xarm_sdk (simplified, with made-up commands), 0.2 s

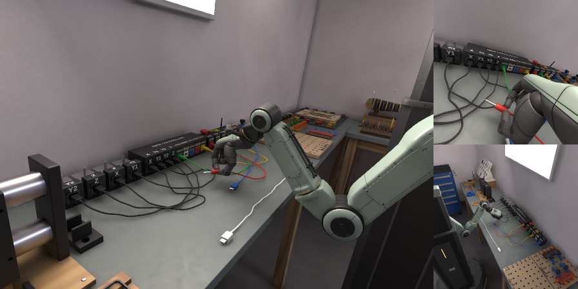R 163 -561 49, 18 -10 -98, -51 -86 -1, 0, tips 22 42 128, 25 68 131, 8 54 75, -13 52 67. Base. Camera 831 -130 425, -78 -53 -33, -58 81 9
arm.set_servo_cartesian([163.1, -560.9, 49.4, -179.4, -11.9, -30.9])
arm.set_gripper_position(0)
arm.move_thumb(22.2, 42.3, 128.0)
arm.move_index(25.3, 68.2, 130.6)
arm.move_middle(7.9, 54.3, 75.3)
arm.move_ring(-13.4, 51.5, 67.3)
base.move(0.0, 0.0, 0.0)

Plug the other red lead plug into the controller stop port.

arm.set_servo_cartesian([125.7, -594.5, 49.2, -180.1, -11.9, -43.2])
arm.move_thumb(23.2, 51.1, 124.1)
arm.move_index(26.6, 59.1, 125.7)
arm.move_middle(7.9, 53.5, 75.9)
arm.move_ring(-13.3, 50.7, 67.8)
